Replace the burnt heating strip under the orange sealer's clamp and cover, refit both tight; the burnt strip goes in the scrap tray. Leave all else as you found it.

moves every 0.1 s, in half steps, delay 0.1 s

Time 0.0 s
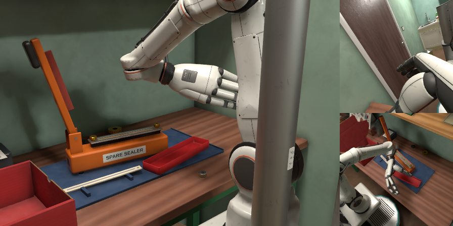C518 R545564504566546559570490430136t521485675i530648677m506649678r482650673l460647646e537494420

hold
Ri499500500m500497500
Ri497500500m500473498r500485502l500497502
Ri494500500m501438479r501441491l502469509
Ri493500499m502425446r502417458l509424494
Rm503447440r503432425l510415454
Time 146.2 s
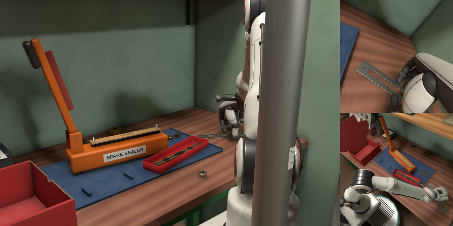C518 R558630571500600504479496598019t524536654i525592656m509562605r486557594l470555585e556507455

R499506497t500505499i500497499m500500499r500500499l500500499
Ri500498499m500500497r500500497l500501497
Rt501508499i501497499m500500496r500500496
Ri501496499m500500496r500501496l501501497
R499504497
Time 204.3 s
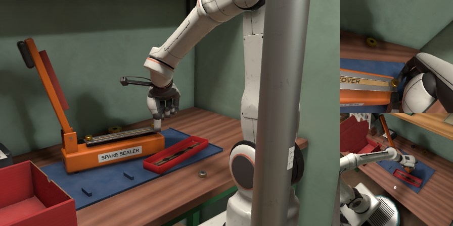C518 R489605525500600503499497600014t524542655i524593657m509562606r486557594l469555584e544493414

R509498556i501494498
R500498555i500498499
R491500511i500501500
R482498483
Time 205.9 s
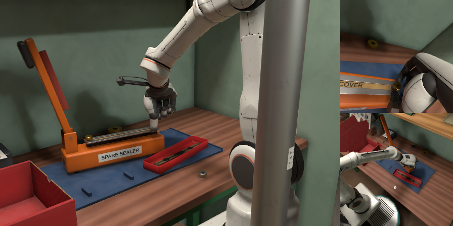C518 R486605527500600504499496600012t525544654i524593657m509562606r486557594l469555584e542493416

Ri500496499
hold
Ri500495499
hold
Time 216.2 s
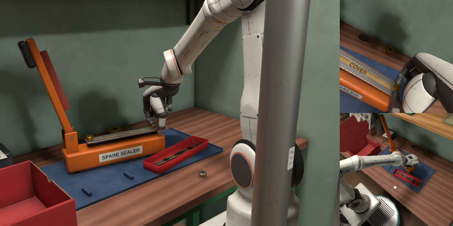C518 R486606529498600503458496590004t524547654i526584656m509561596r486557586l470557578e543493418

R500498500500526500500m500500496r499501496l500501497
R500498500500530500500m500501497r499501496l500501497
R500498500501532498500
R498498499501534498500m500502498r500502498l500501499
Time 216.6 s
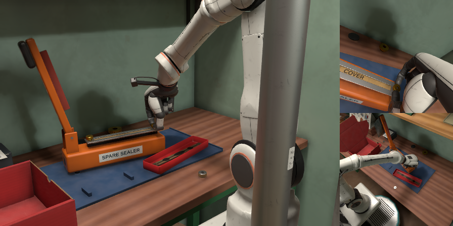C518 R486606529498600503478497597004t523547654i527584656m509562591r486559581l469559573e542493417

R500498500501536498500
R500498500501538498500
R500498500501540498500
R500498500500540500500
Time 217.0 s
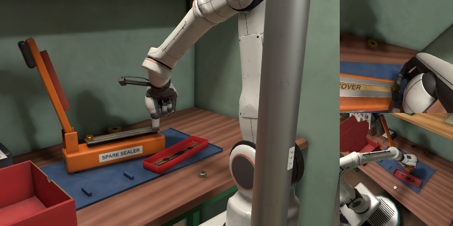C518 R486606529500600503501497600005t523547654i527584656m509563590r486560580l469560572e540493418

R500498500500538500500
R498498499501538498500
R498498499499538497500
R500498500498528499500
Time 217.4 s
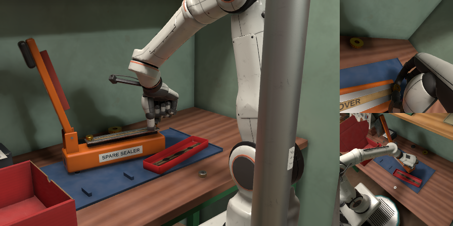C518 R486606529500600504530496595005t522547654i527584656m509563590r486560580l469560572e536494422

R500498500500514500500t506518492m500501499r499501499
hold
hold
Rt504513495i501488495
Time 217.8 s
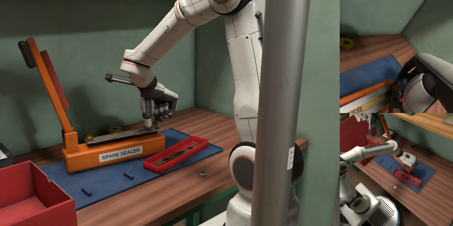C518 R486606529501600503542497591005t522547654i527584656m509564589r485561579l469560572e534495424

Rt501504499i500496499
Rt500499500i500501500
Rt500499500
Rt500499499i500502499
Rt500498499i500502499
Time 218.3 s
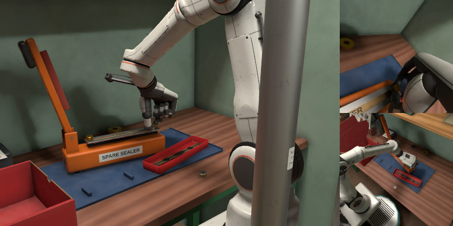C518 R486606529501600503542497591009t522545654i526586656m509564589r485561579l469560572e534495424

Rt500497500i500503500
Rt501497500i500502500
Rt501499500i499502500m500498505r500498503l501498503
Rt501501500m500498507r501498506l500497503
Rt501501500m500498510r501499505l499499503
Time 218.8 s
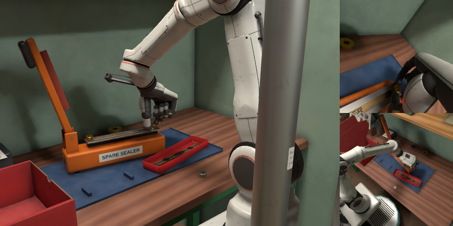C518 R486606529501600503542497591013t522542654i526589656m509563590r485560580l469559573e534495424

Rm500500509r501497505l500498507
R501498498500496500500t501500500m500500507r500497505l502499507
R500498500500484500500i499501501m500500505r500498505l502499505
R502498501500472500500l501500502
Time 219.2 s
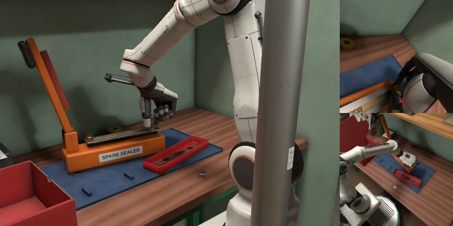C518 R486606529501600503541497591012t523543654i525590656m509562602r487556588l469556581e534495424

R503498499500466500500m500500502r500500503l500500502
R503498499500466500500r499501502
R503500499500464500500r499501502l500499501
R501500498501464503500r500501502
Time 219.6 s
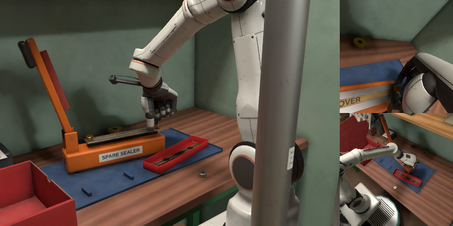C518 R486606529501600503518497598012t524542654i524591657m509561605r486556592l470556584e538494421

R503500499501466503500
R503500499499468502500i500499500
R501500498499466502500
R501500498500466500500i500499499
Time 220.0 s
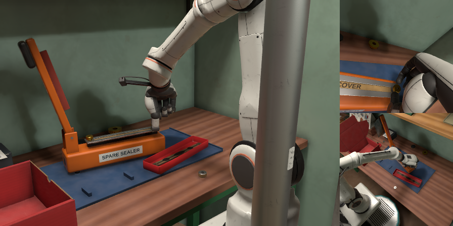C518 R486606529500600503491497600012t524542654i524591657m509561605r486557594l469555584e541493418

R503500499500468500500
R502500501499472502500
R502498501501480503500
Rt501500501
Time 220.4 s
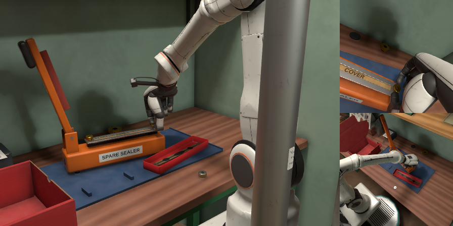C518 R486606529499600503466497594012t524543654i525591656m509561605r486557594l469555584e543493418

hold
hold
Rt500504500i500497500l501500501
Rt500505500i501496501
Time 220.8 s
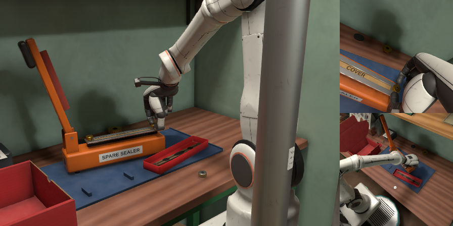C518 R486606529499600503464496593011t524543655i525590656m509561605r486557594l470555584e543493418

Ri501496501
Rt500498500i500495500
Ri500495500
Rt500500499i500499499
